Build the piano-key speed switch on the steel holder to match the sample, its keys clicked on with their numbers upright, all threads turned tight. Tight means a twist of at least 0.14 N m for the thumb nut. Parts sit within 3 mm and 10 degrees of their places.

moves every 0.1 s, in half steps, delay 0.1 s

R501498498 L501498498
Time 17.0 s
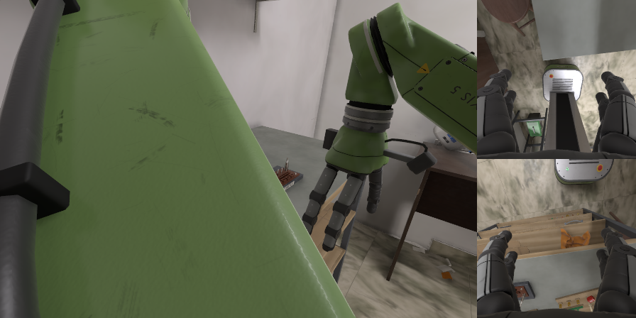C522 R546556336500600500425500434126t518426647i518574647m482574647r482426647e590521279 L482556296500600500575500566126t518574647i518426647m482426647r482574647e511520230

R501494498 L501494498
R501480498e500482500 L501480498e500482500
R501462498e500464500 L501462498e500464500
R501448498e500450500 L501448498e500452500
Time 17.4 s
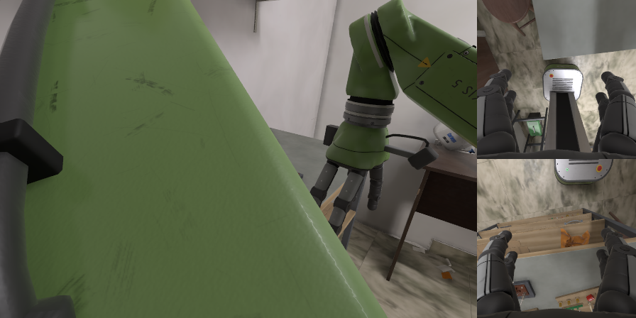C522 R546551336500600500425500434126t518426647i518574647m482574647r482426647e590517279 L482551296500600500575500566126t518574647i518426647m482426647r482574647e511516230

R501444496e499448502 L501444496e499448502
R501448498e499452502 L501448496e500450500
R501458498e499458502 L501458498e500456500
R501472498e502470501 L501474498e502470501
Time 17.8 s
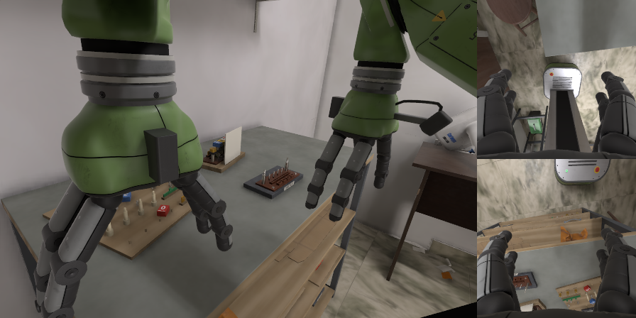C522 R546542336500600500425500434126t518426647i518574647m482574647r482426647e590507279 L482542296500600500575500566126t518574647i518426647m482426647r482574647e511505230

Re503486499 Le502486501
hold
hold
hold
hold
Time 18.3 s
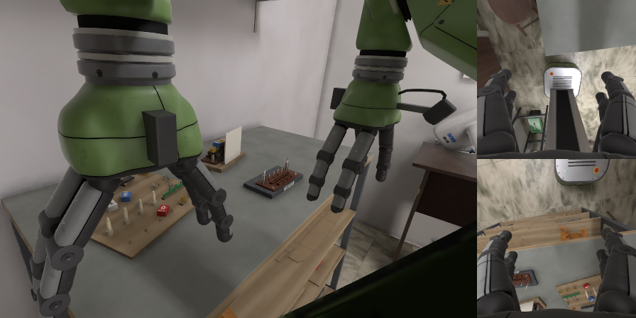C522 R546541336500600500425500434126t518426647i518574647m482574647r482426647e590505279 L482541296500600500575500566126t518574647i518426647m482426647r482574647e511504229

B502499505
B506496515
L500498500 B512492529
B518488541
B523485552
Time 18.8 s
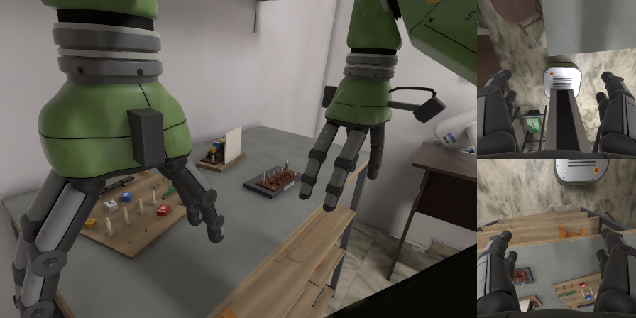C522 R537540338500600500430500429126t518426647i518574647m482574647r482426647e585505285 L477540293500600500570500571126t518574647i518426647m482426647r482574647e510504230

B527483563
B531482571
B533481576
B535479579
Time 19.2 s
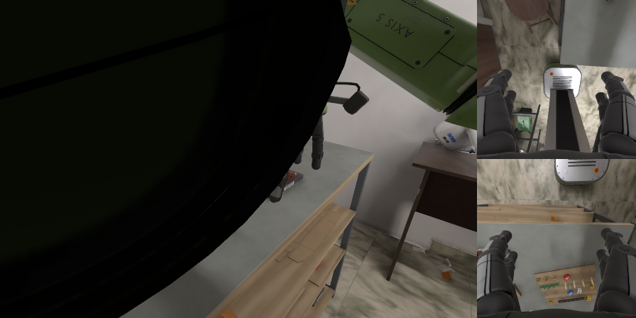C522 R513540344500600500445500416126t518426647i518574647m482574647r482426647e570505301 L462540289500600500555500584126t518574647i518426647m482426647r482574647e507504232

B535479580
B534480579
B532481576
B530482570
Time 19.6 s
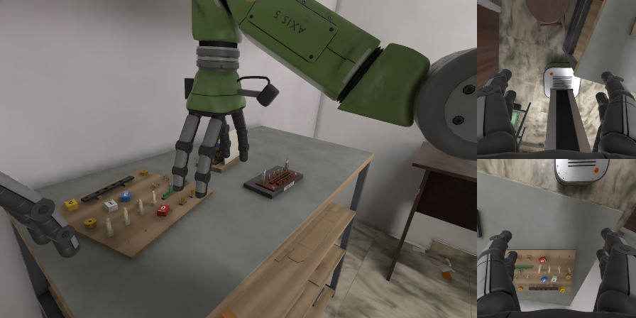C522 R487541345500600500463500407126t518426647i518574647m482574647r482426647e549505314 L448541280500600500537500593126t518574647i518426647m482426647r482574647e504504233

B527484561
B522486551
B517489540
B511493527
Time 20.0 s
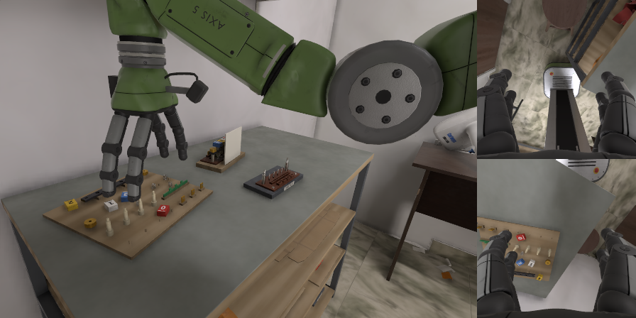C522 R465541341500600500479500402126t518426647i518574647m482574647r482426647e534505321 L438541270500600500521500598126t518574647i518426647m482426647r482574647e501504234

B506496514
hold
hold
hold
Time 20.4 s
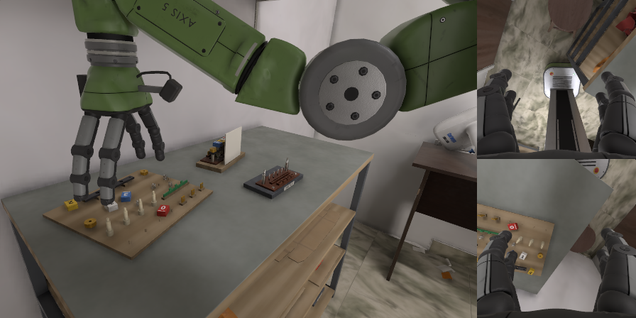C522 R461540339500600500483500402126t518426647i518574647m482574647r482426647e531505322 L436540268500600500517500598126t518574647i518426647m482426647r482574647e501504234

hold
hold
hold
hold
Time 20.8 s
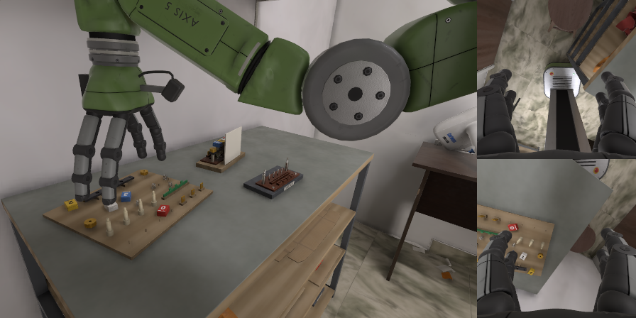C522 R461541339500600500483500402126t518426647i518574647m482574647r482426647e531505322 L436541268500600500517500598126t518574647i518426647m482426647r482574647e500504234

hold
R497502511500518500500
R489508528500538500500
R477510547500562500500
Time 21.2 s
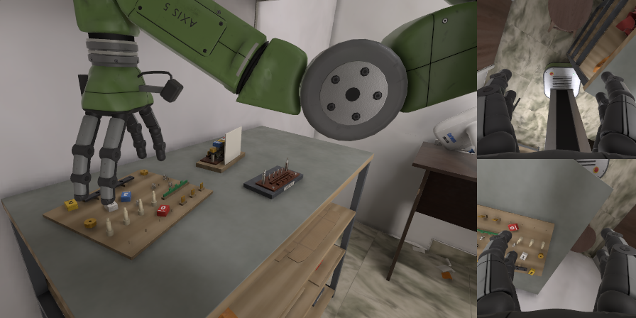C522 R460541340500600500474500403126t518426647i518574647m482574647r482426647e529506323 L436540268500600500517500598126t518574647i518426647m482426647r482574647e500504234

R470508562500578500500
R467508569501586502500
R467508569501590502500
R469506568503590501500e454502532
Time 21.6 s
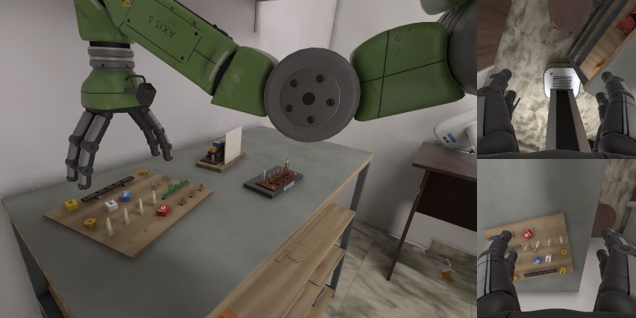C522 R454543353500600499428500431126t518426647i518574647m482574647r482426647e519509328 L436541268500600500517500598126t518574647i518426647m482426647r482574647e500504234

R469506568503592501500e457494533
R469510568501590502500e460490534
R469514568501590502500e462490534
R468518566504588502500e464496533
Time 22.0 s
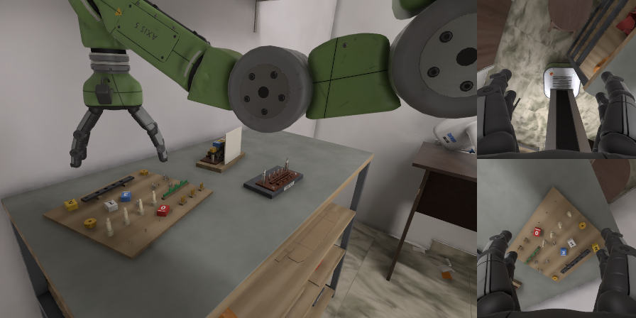C522 R446546369501600499400501497126t518426647i518574647m482574647r482426647e510506335 L436540268500600500517500598126t518574647i518426647m482426647r482574647e501504234

R470524562504582502500
R478530548501562502500
R485530530501542502500
R496520512502522503500
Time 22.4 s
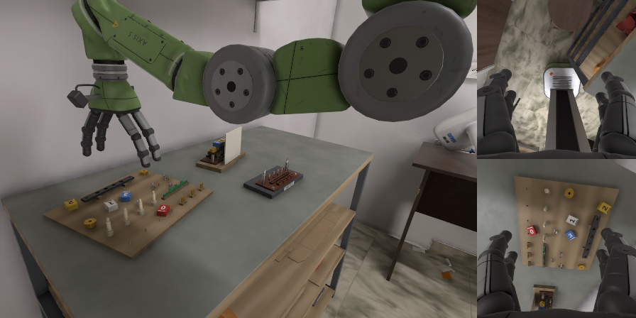C522 R441551379501600499408501539126t518426647i518574647m482574647r482426647e504508341 L436540268500600500517500598126t518574647i518426647m482426647r482574647e500504234

R501506502
hold
hold
hold
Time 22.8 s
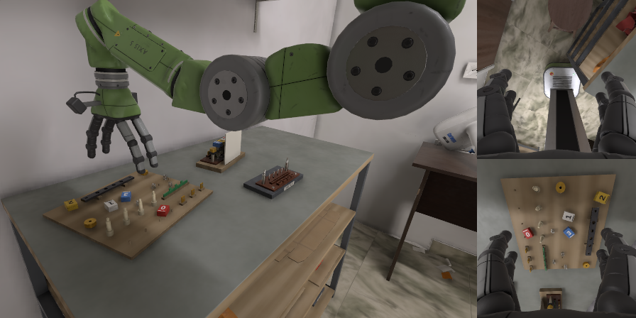C522 R440553380499600500411499545126t518426647i518574647m482574647r482426647e504510341 L436540268500600500517500598126t518574647i518426647m482426647r482574647e501504234

hold
R501498497
hold
hold
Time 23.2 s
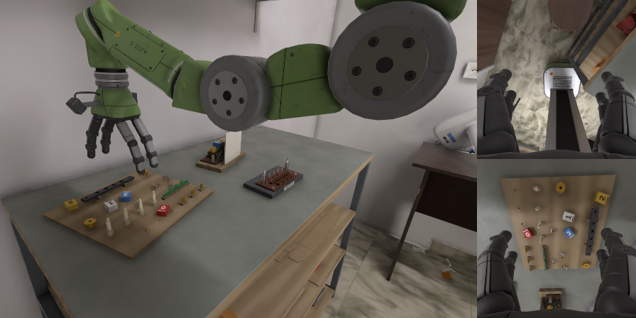C522 R440553380499600500411499545126t518426647i518574647m482574647r482426647e504510341 L436540268500600500517500598126t518574647i518426647m482426647r482574647e500504234

hold
R505492501502498499500t500506500i500495500m500495500r500505500
R506488510t500511500i500489500m500489500r500511500
R509490523502496499500t500511500i500489500m500489500r500511500
R512494535503494498500t500509500i500489500m500489500r500511500
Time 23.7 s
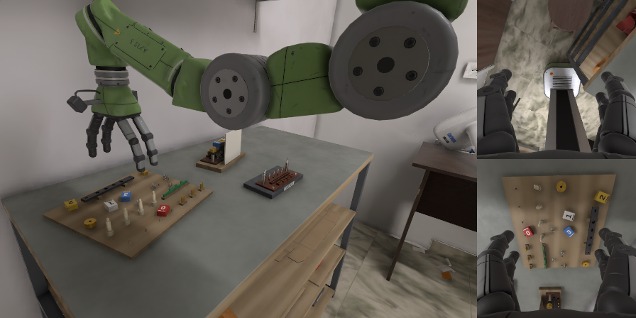C522 R441552382500600501410500544116t518434647i518566647m482566647r482434647e504509342 L436540268500600500517500598126t518574647i518426647m482426647r482574647e500504234

R517500548505492497500t500507500i500489500m500489500r500511500
R520504556505490497500t500506500i500489500m500489500r500511500
R522512559505490497500t500505500i500489500m500489500r500511500
R522520559506490499500t500506500i500489500m500489500r500511500
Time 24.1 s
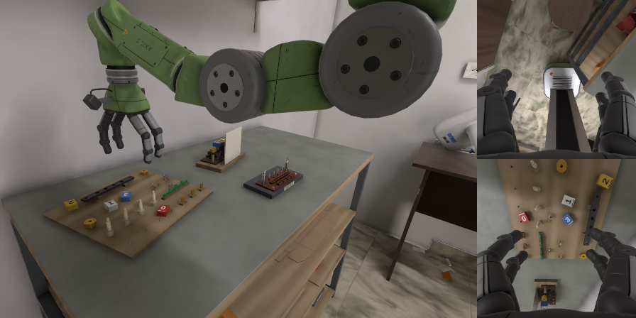C522 R445553394502600504407501537091t518444647i518551647m482551647r482449647e504508346 L436540268500600500517500598126t518574647i518426647m482426647r482574647e500504234

R520530556506490499500t500507500i500489500m500489500r500511500
R517536551506490499500t500508500i500489500m500489500r500511500
R515542545506492499500t500509500i500489500m500489500r500511500
R515548537504494500500t500509500i500488500m500488500r500512500
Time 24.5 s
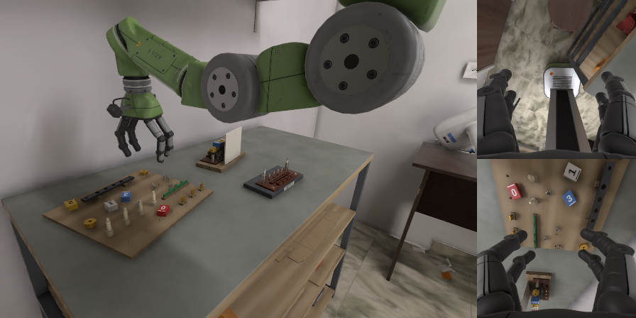C522 R448559404503600507405501532072t518452647i518540647m482540647r482460647e504510351 L436540268500600500517500598126t518574647i518426647m482426647r482574647e500504234

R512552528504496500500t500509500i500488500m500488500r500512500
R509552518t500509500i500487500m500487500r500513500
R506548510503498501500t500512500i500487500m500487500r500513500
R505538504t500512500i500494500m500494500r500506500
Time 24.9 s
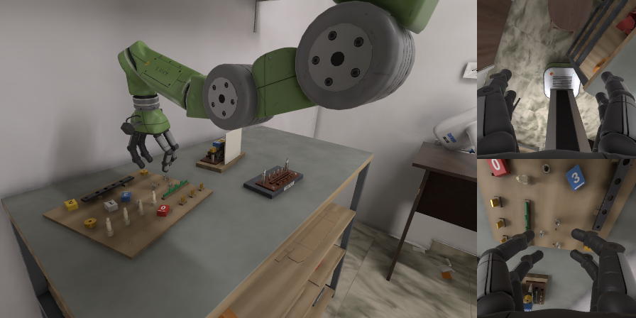C522 R450572410504600509404501529043t518465647i518524647m482524647r482476647e504514352 L436540268500600500517500598126t518574647i518426647m482426647r482574647e500504234

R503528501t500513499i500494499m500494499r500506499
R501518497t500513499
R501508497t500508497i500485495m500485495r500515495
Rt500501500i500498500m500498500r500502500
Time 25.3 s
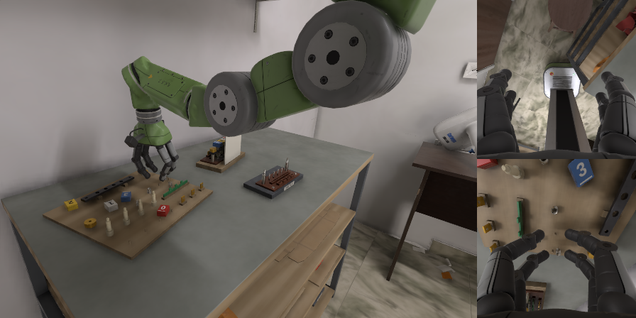C522 R450576411504600509404501529023t518480646i518519646m482519646r482481646e504516352 L436540268500600500517500598126t518574647i518426647m482426647r482574647e500504234

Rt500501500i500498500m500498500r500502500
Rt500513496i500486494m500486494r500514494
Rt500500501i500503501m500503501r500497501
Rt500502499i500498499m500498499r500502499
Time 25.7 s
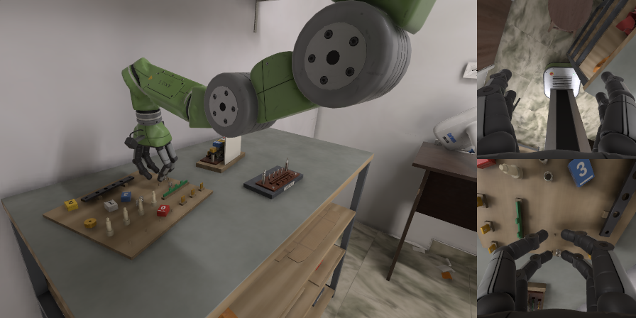C522 R450576411503599509404501529005t518487644i518508643m482508643r482492643e504516352 L436540268500600500517500598126t518574647i518426647m482426647r482574647e500504234

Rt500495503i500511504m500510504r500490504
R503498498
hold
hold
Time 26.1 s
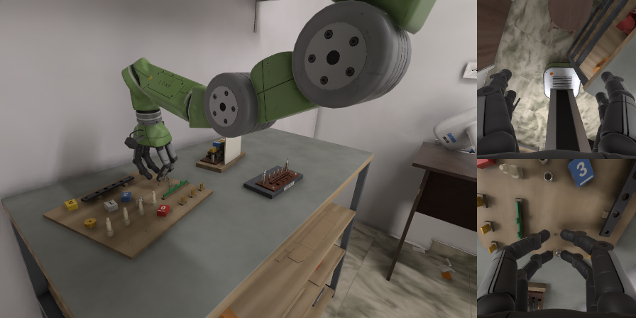C522 R450576411503599509404501529017t518483646i518516646m482516646r482484646e505516352 L436540268500600500517500598126t518574647i518426647m482426647r482574647e500504234

hold
R502476496t500495500i500505500m500506500r500494500
R501454495t500489500i500511500m500511500r500489500
R499430491t500484500i500516500m500516500r500484500
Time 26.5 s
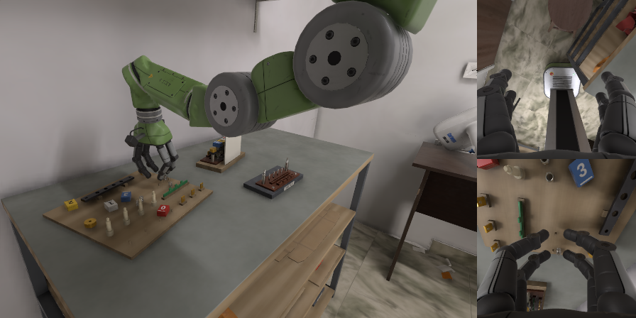C522 R450571410503600509404500529032t518476647i518524647m482523647r482477647e505515352 L436540268500600500517500598126t518574647i518426647m482426647r482574647e500504234

R498422485t500482500i500518500m500518500r500482500e496468498 Le498502501
R495434480t500484500i500517500m500517500r500483500
R494458478
R497482483
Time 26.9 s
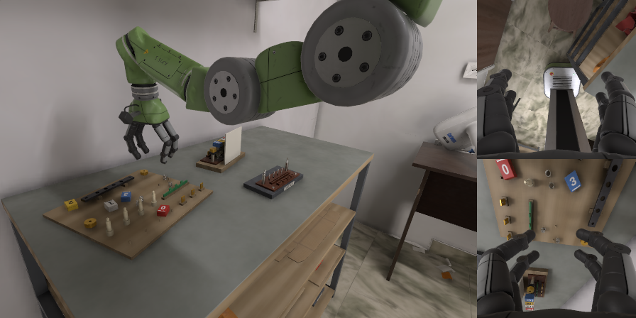C522 R449560407503599510404500529066t518458647i518541647m482540647r482460647e504510351 L436540268500600500517500598126t518574647i518426647m482426647r482574647e500504234

hold
hold
hold
R501494486506508499500t500503500i500497500m500497500r500503500
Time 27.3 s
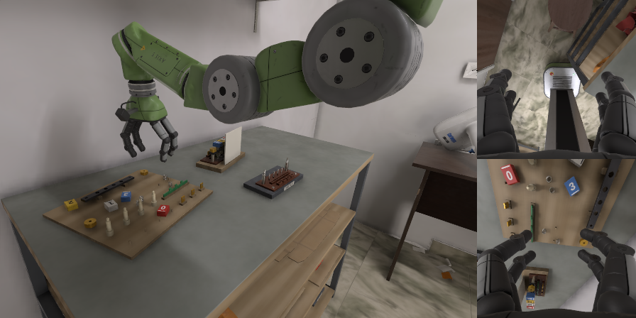C522 R449559406503599509404501529070t518457647i518543647m482543647r482457647e504510351 L436540268500600500517500598126t518574647i518426647m482426647r482574647e500504234

R500494469512518497500t500508500i500492500m500492500r500508500
R499510447519532493500t500512500i500488500m500488500r500512500
R496534432522542489500t500512500i500488500m500488500r500512500
R496560439519538489500t500512500i500488500m500488500r500512500
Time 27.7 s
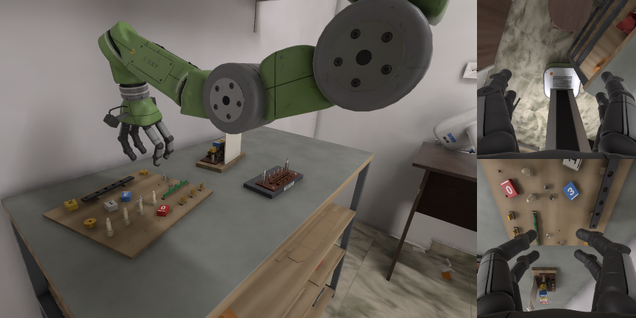C522 R448563396513597521414500551046t518470647i518531647m482531647r482469647e505514343 L436540268500600500517500598126t518574647i518426647m482426647r482574647e500504234

R499572459514528492500t500513500i500488500m500488500r500512500
R500566477507516496500t500511500i500488500m500488500r500512500
R501546490t500509497i500487496m500487496r500513496
R502522499t500502500i500498500m500498500r500502500
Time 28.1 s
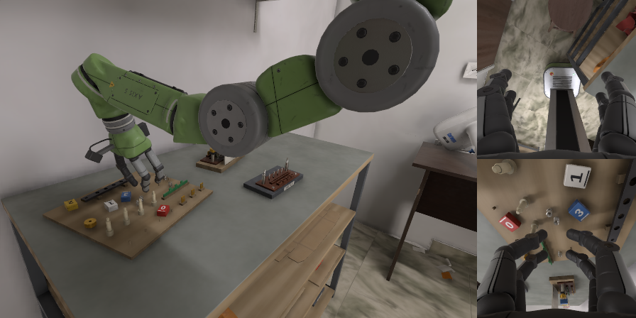C522 R448575392518595524419501559021t518482646i518519646m482519646r482481646e504519339 L436541268500600500517500598126t518574647i518426647m482426647r482574647e500504234

Rt500504499i500495499m500495499r500505499
R502498496t500514495i500481493m500481493r500519493
Rt500499501i500500501m500500501r500500501
R501500497t500495502
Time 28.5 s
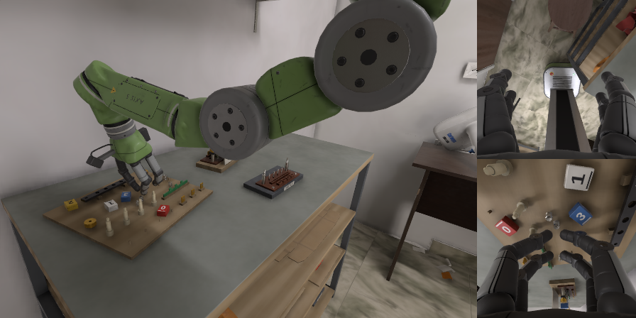C522 R448575392518596524419500559005t518488645i518509644m482509644r482491644e504520339 L436540268500600500517500598126t518574647i518426647m482426647r482574647e500504234

R502508499
R502518499
R502520499
R501518497
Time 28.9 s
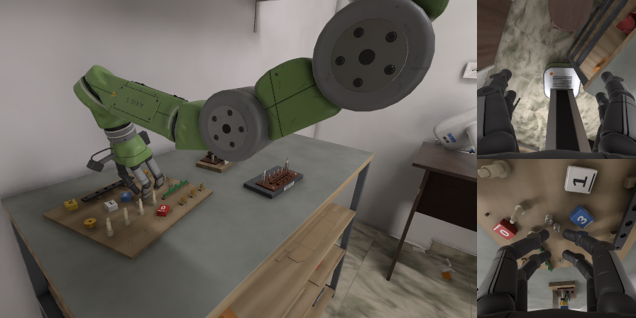C522 R448579392518596524419500559019t518482647i518517647m482517647r482483647e504520339 L436540268500600500517500598126t518574647i518426647m482426647r482574647e500504234

R501510497
R502504499
R502500499
hold
